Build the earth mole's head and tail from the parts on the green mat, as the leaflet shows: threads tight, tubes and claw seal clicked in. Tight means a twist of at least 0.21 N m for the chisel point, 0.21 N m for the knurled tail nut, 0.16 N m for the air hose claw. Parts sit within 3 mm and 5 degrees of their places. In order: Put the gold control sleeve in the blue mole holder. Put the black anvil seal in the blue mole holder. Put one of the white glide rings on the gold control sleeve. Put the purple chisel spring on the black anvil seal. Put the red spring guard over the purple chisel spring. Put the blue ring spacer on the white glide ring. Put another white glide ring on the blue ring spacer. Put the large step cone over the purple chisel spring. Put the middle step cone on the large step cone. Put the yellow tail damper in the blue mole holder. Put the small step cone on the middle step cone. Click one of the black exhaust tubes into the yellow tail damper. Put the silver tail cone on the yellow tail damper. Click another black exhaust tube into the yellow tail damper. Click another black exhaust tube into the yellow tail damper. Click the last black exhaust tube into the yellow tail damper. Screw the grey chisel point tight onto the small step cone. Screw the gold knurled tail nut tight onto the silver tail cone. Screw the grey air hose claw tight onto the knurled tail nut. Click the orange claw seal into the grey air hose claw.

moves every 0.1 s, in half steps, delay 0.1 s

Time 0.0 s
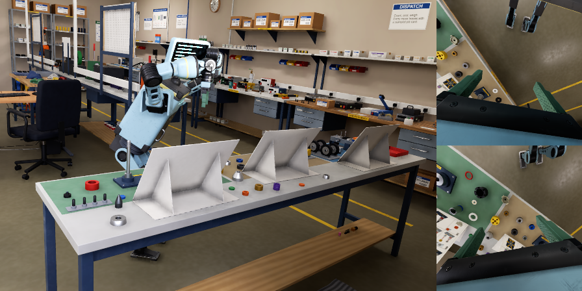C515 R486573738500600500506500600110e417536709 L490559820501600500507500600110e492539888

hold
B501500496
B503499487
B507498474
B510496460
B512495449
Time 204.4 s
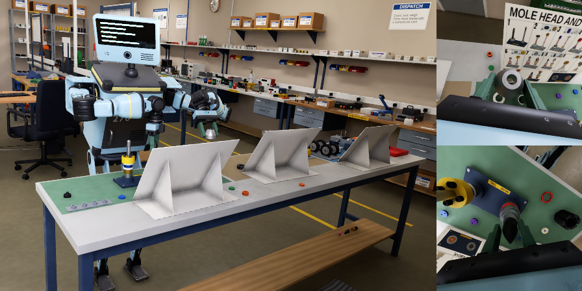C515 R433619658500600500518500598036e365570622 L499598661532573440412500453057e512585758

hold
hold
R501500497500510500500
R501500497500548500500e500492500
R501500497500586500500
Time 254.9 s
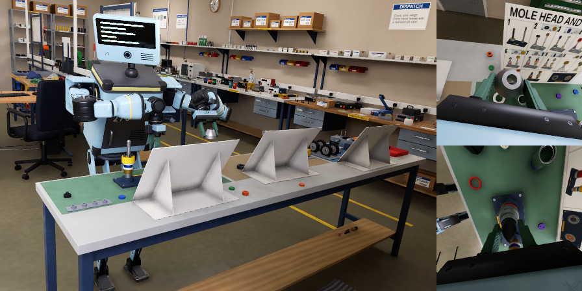C515 R433620658500600500574500433036e365571622 L499598661532573440412500453057e512585759

R500500500498388501500
R500500500500390500500e496492497
R500500500500392500500
R500498500500396500464
R500498500500436500500
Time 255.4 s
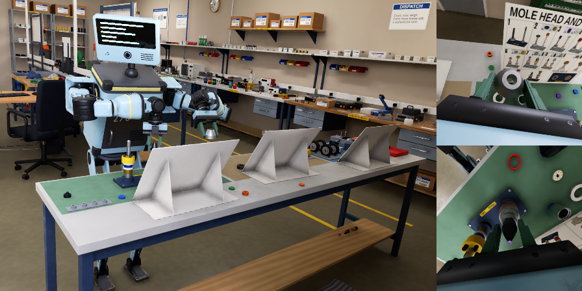C515 R433620658500600500592500539029e365570622 L499598661532573440412500453057e512585758

R497500499500478500500
R497500499
R497500499500508500500
R497500499500546500500
R497500499500588500500
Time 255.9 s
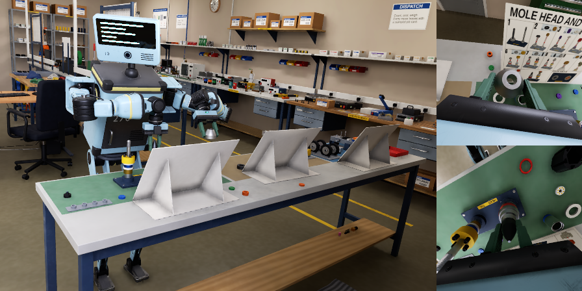C515 R433620658500600500591500542028e365570622 L499598661532573440412500453057e512585758

R497500499500610500500
R497500499500614500500
R497500499500612500500
R500500500502612499500e500496500
R500500500502612499500
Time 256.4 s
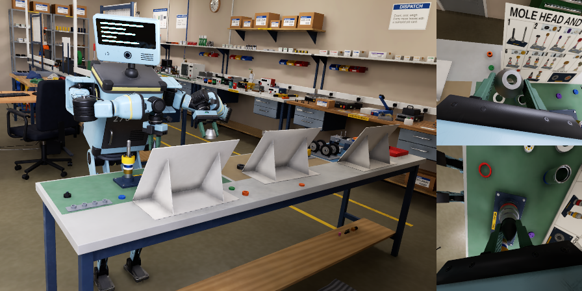C515 R433620658500600500584500446028e366571622 L499598661532573440412500453057e512585758

R500500500502612499500
R499500498500610500500
R499500498502610499500
R501500497502610499500
R501500497500612500500
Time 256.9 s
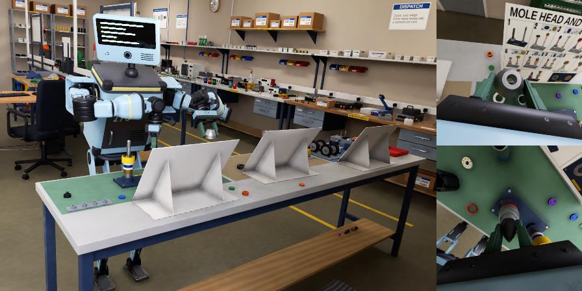C515 R433620659500600500486500401028e365571622 L499598661532573440412500453057e512585758

R501500497500612500500
R501500497502610499500e497496499
R501500497502610499500
R500500496500612500500
R500500496500610500500
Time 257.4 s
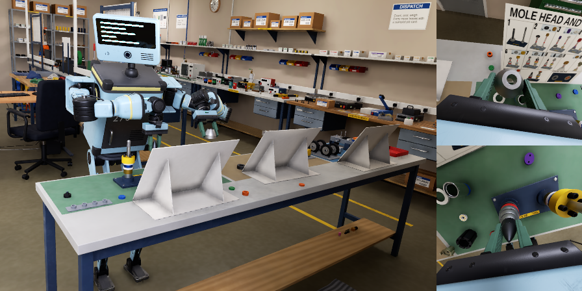C515 R433620659499600500407499463028e366571622 L499598661532573440412500453057e512585759

R500500496500610500500
R500500496500610500500
R498500497499604498500
R498500497499566498500
hold
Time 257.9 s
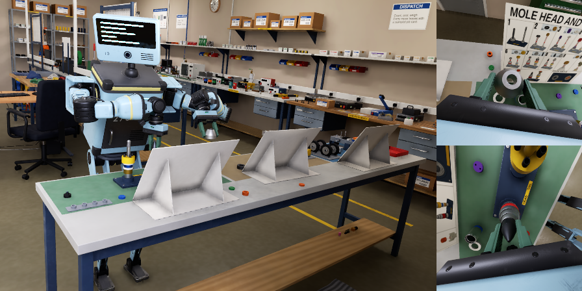C515 R433620659499600500413500549028e366572622 L499598661532573440412500453057e512585759

hold
R498498497500502500500
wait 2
R498498497500502500510
R498498497500500500508
hold
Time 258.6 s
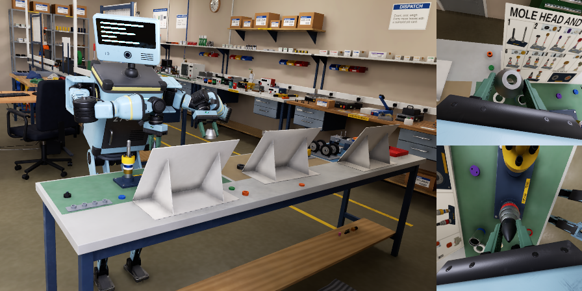C515 R433620659500600500414500551036e366572622 L499598661532573440412500453057e512585759

hold
hold
hold
hold
R500500500500454500500
R500500500500408500500e499492498
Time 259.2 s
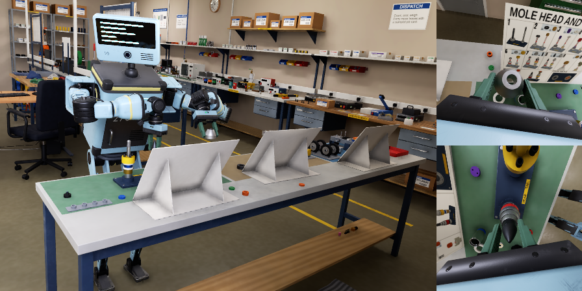C515 R433620658500600500412500547036e366572622 L499598661532573440412500453057e512585759

R500500500500392500500
R500500500499392498500
R500500500499390498500
R498502501498390501500
R498500501498390501500
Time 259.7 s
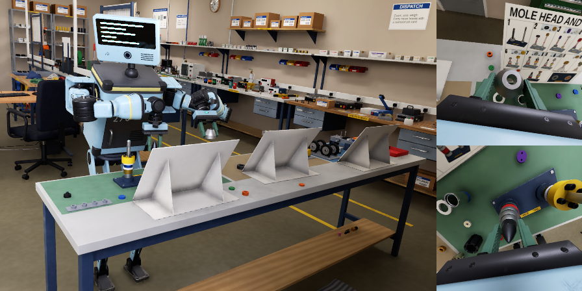C515 R433620658500600500414500449036e365571622 L499598661532573440412500453057e512585758

R500500500500390500500
R500500500500390500500
R500500500500390500500
R500500500498390501500
R500500500498392501500e500492500
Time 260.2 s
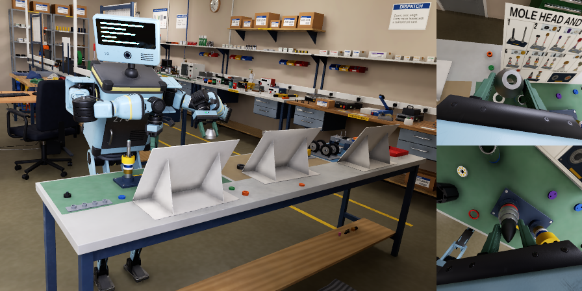C515 R433620658500600500511500401036e366571622 L499598661532573440412500453057e512585758

R500500500500390500500
R500498500500390500500
R500500500500392500500
R500500500500390500500
R500500500500388500500
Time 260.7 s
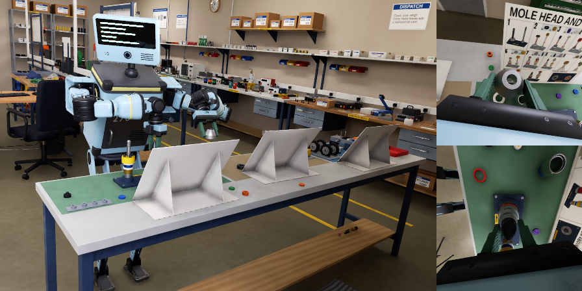C515 R433620658500600500587500450036e365570622 L499598661532573440412500453057e512585758

R498500501500390500500
R498500501500390500500
R500500500498398501464
R500500500498436501500
R500500500500478500500
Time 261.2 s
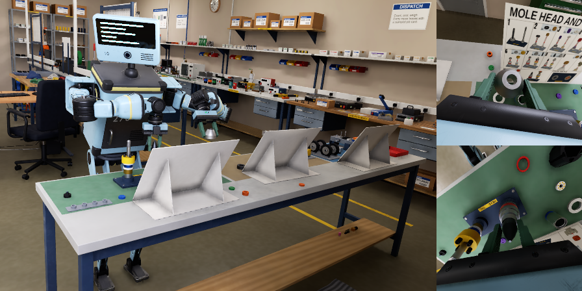C515 R433620658500600500590500544029e365571622 L499598661532573440412500453057e512585758

hold
R497500499500508500500
R497500499500546500500e497494499
R497500499500588500500
R497500499502610499500
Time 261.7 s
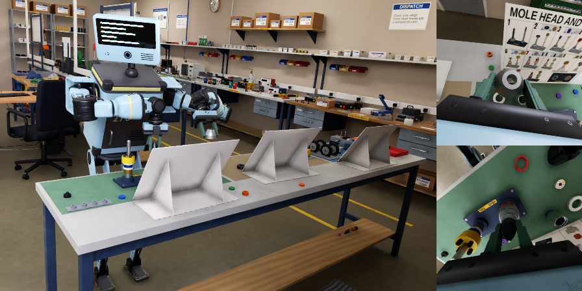C515 R433620658500600500596500527028e366570622 L499598661532573440412500453057e512585759

R497500499502614499500
R499500498500616500500
R499500498500614500500
R500500500499614498500e496496497
R500500500500612500500
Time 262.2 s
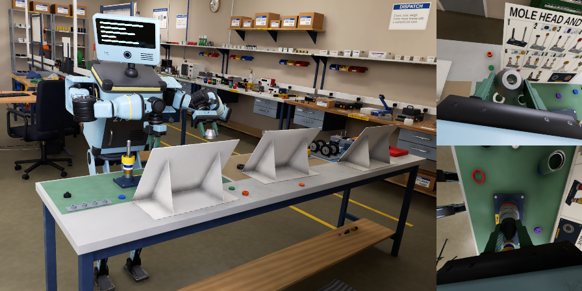C515 R432620658499600500571500430028e365571622 L499598661532573440412500453057e512585759

R503500501502610499500
R502498499499612498500
R501500497500612500500
R501500497500614500500
R501500497499614498500
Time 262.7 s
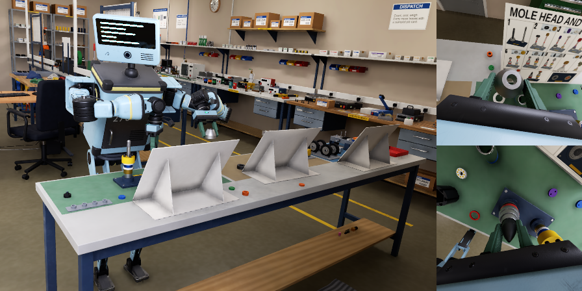C515 R433620659500600500466500406028e366571622 L499598661532573440412500453057e512585759

R499500498500614500500e500494500
R499500498500612500500
R498500497500612500500
R499500498502612499500
R499500498502612499500
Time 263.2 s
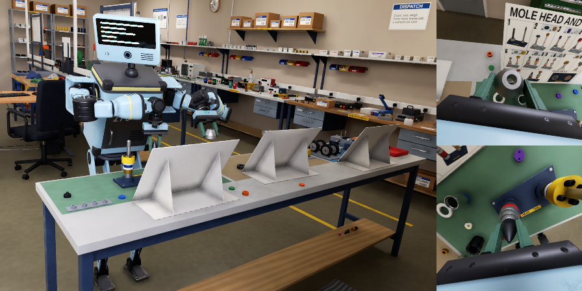C515 R433620658500600500404500472028e366571622 L499598661532573440412500453057e512585759

R497500499500614500500
R498500501500604500500
R500500500500564500500
R500500500502526499500
hold
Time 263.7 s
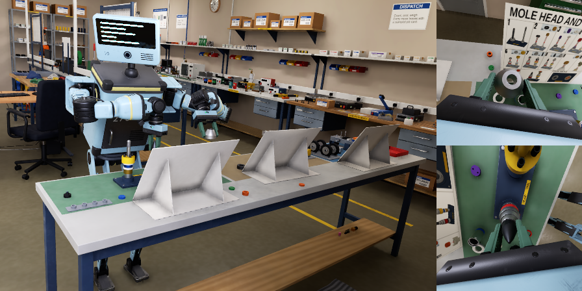C515 R433620658499600500413499550029e366572622 L499598661532573440412500453057e512585758

R500500500499502498500
hold
R500500500499500498510
R500500500499500498508
hold
hold
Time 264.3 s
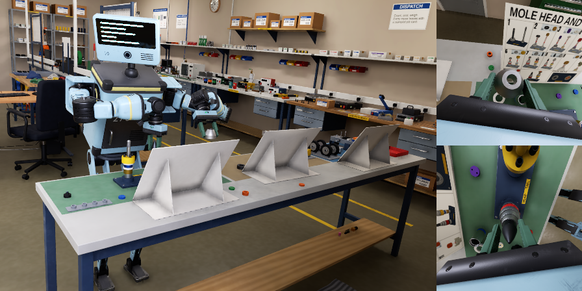C515 R433620658500600500414500551036e365572622 L499598661532573440412500453057e512585758

hold
hold
R500498500500454500500
R500498500498408501500
R500498500498390501500e500490500
R500500500498390501500
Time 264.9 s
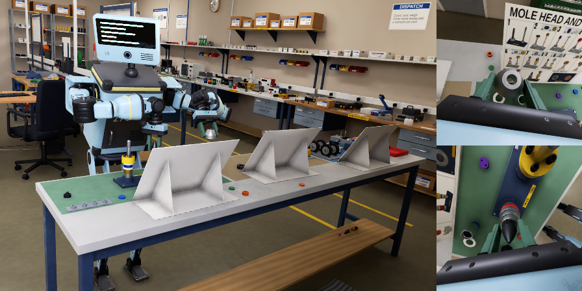C515 R433620658500600500402500520036e365572622 L499598661532573440412500453057e512585759

R500500500500392500500
R498500501500390500500
R500498500500388500500
R500498500498390501500
R500500500498392501500
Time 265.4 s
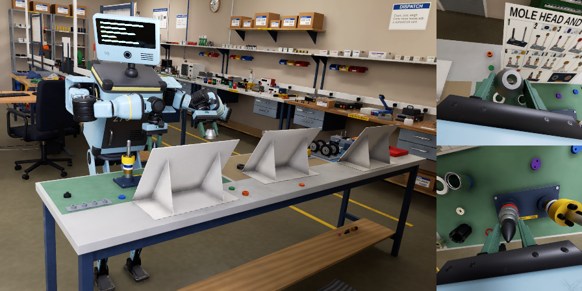C515 R433620658500600500434500425036e365571622 L499598661532573440412500453057e512585759

R500500500500390500500
R500500500500390500500
R500500500500390500500
R498500501500388500500
R498500501500398500464
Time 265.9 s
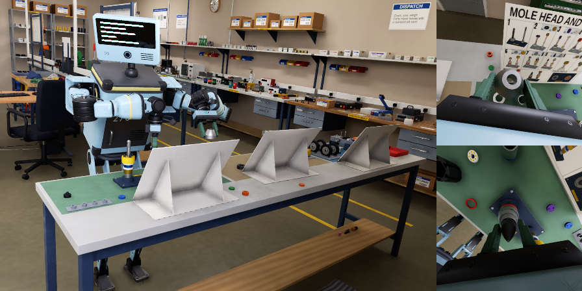C515 R433620658500600500541500409036e365571622 L499598661532573440412500453057e512585759

R500500500500438500500
R500500500500478500500
hold
R500500500500506500500
R500500500500546500500e500492500
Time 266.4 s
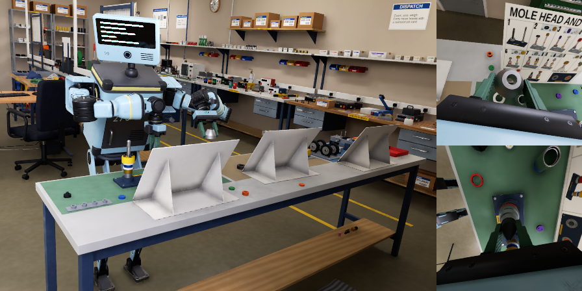C515 R433620658500600500572500431028e365571622 L499598661532573440412500453057e512585759

R500500500500588500500
R502500499499608498500
R502500499499612498500
R501500497499612498500
R501500497500614500500
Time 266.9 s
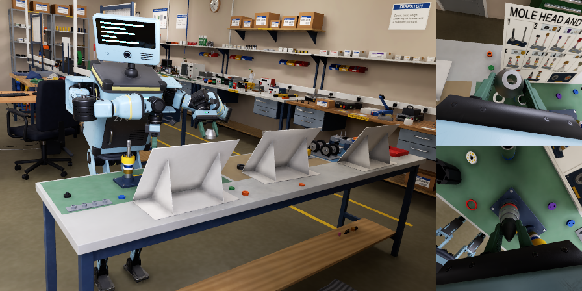C515 R433620659500600500507500400028e365571622 L499598661532573440412500453057e512585759

R501500497500612500500
R501500497500612500500e499496498
R499500498500612500500
R499500498500614500500
R499500498500612500500
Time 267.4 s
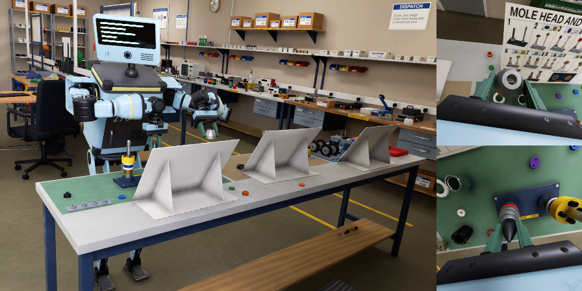C515 R433620659500600500417500444028e366571622 L499598661532573440412500453057e512585758

R499500498502610499500
R499500498502612499500
R499500498500606500500
R500500500500566500500
hold
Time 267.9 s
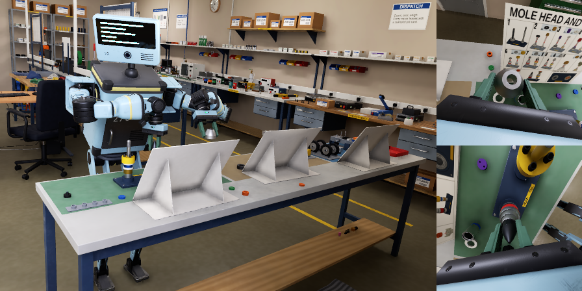C515 R433620658500600500409500541029e365572622 L499598661532573440412500453057e512585758

R500500500499506498500
hold
hold
R500500500500502500510
R500500500500502500508
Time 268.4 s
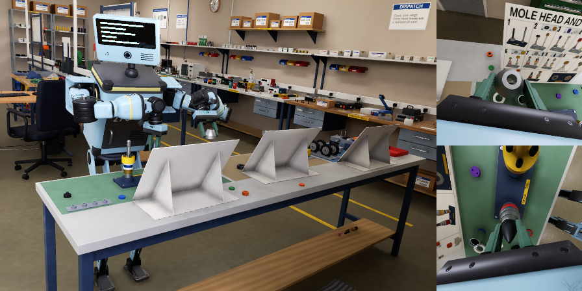C515 R433620658499600500414500551028e366572622 L499598661532573440412500453057e512585758

hold
hold
hold
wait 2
R500478500 L485488490
R499456498499498498500e500470500 L469478478
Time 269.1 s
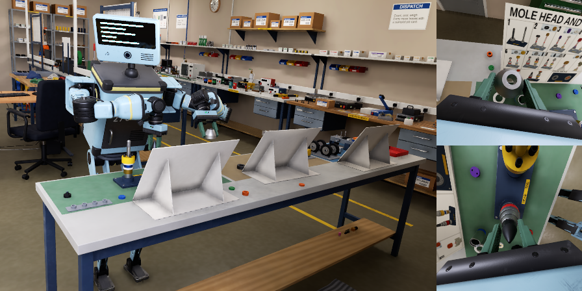C515 R433620658499600500414499551036e366571622 L499598661532573440412500453057e512585757

R494436490499494498500e491460496 L454466466
R486428476500488500500e483460494 L444460458
R475440447501478502500 L449464462
R464452424500468500500 L462472473
R459462415500464500500e435464482 L481488487
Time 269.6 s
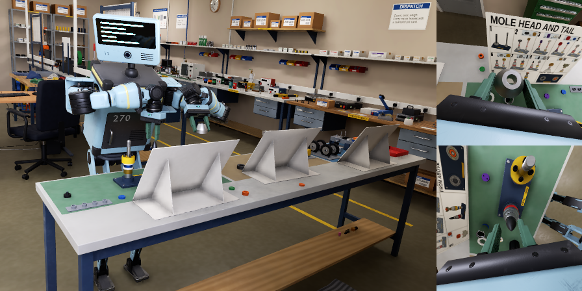C515 R429603650500600500408500540036e358562619 L487589652532573440412500453057e507581741

R458462413500462500500e437462485 L494494497
R461464414500462500500
R461468419498464501500
R468470431498470501500e461480496
R478480453500478500500e470470501 L500498500
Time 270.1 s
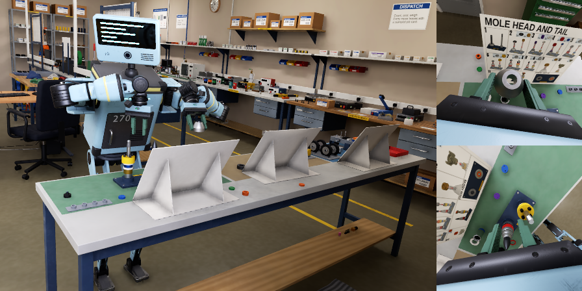C515 R418594627500600500400500506036e343556616 L485588651532573440412500453057e507581740

R489490476500488500500
hold
hold
hold
hold
hold
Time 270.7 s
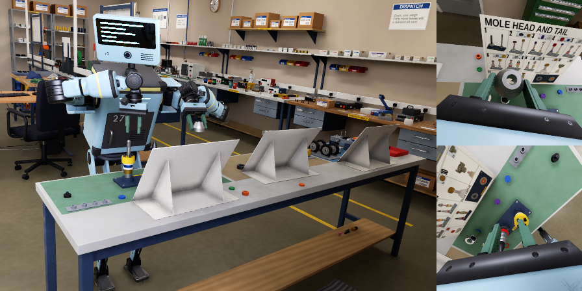C515 R416592622500600500400500499036e341553616 L485588651532573440412500453057e507581740

hold
R499498503
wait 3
B499499500
B497495500
B494490500
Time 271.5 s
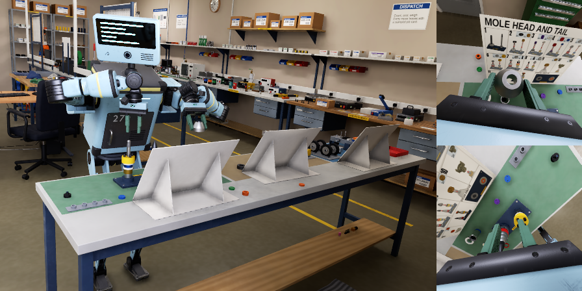C515 R416592623500600500400500499036e341553616 L485588651532573440412500453057e507581740

B490485500
B487480500
B485475500
B483471500
B481468500
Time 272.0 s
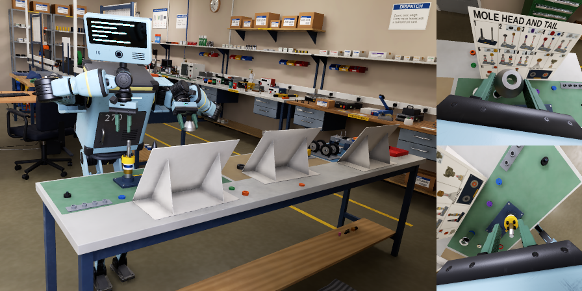C515 R404592622500600500400500499036e330553616 L473588650532573440412500453057e496581739

B479466500
B478465500
B478464500
B478464500
B478465500
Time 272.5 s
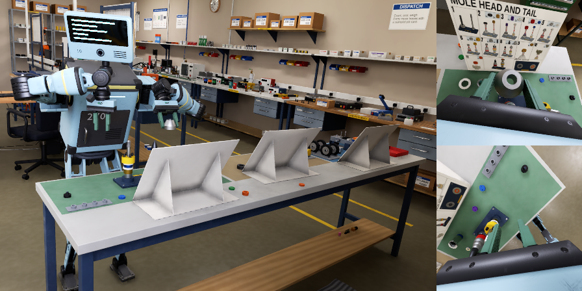C515 R379592619500600500400500499036e304553613 L448588647532573440412500453057e470581737

B480467500
B481469500
B483472500
B485476500
B488480500
